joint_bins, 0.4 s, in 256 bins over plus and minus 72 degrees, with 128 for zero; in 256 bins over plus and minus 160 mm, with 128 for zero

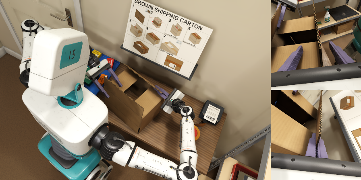R joints 73 74 -81 105 -36 41 -110, 501 -177 246, 33 86 -40, 81 -4 58, 3. L joints 98 56 -102 130 -61 33 -37, 329 -4 247, -5 -82 -57, -100 6 0, 90. Torso joints 386. Base. Camera -166 -428 1293, 46 27 -84, 62 -78 9

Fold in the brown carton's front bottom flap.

103 134 142 138 151 108 67 0 156 112 122 131 118 119 171 179 127 128 128 128
